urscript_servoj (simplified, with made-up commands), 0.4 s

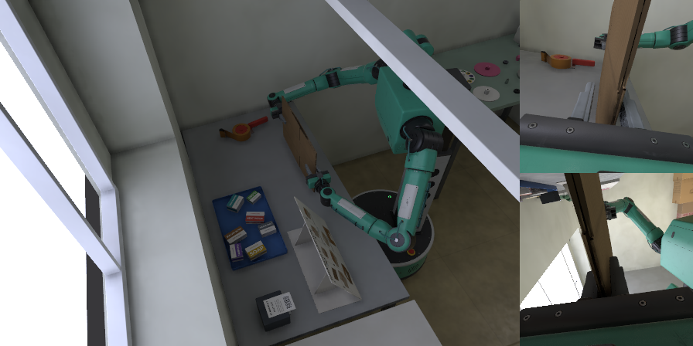R joints 37 48 -44 65 150 -97 78, 565 -313 173, -23 97 3, -97 -23 0, 11. L joints 24 44 -54 110 139 -27 85, 492 33 170, 21 -98 0, -98 -21 -1, 32. Torso joints 687. Base. Camera 737 1328 1635, 0 -66 -75, -99 9 -8
right: servoj([0.6500, 0.8414, -0.7743, 1.1418, 2.6218, -1.6872, 1.3614])
right: rq_move(230)
left: servoj([0.4202, 0.7695, -0.9390, 1.9155, 2.4187, -0.4628, 1.4838])
left: rq_move(180)
set_torso([0.687])
set_base([0.000, 0.000, 0.0000])

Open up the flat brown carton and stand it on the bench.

right: servoj([0.6482, 0.8509, -0.7789, 1.1766, 2.6082, -1.6571, 1.3746])
right: rq_move(185)
left: servoj([0.4660, 0.7236, -0.9889, 1.9012, 2.3734, -0.4167, 1.5275])
set_base([0.000, 0.000, -0.0002])
